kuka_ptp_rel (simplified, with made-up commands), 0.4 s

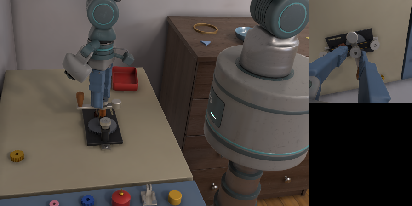R joints -10 35 114 7 28 25, 521 105 99, 2 6 -100, 35 93 7, 35. Torso joints 257. Base. Camera 523 991 652, -15 -84 -52, -99 11 10

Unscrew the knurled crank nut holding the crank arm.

PTP_REL {A1 0.34, A2 -0.06, A3 0.02, A4 -0.02, A5 0.24, A6 1.15}
GRIP(20.1)
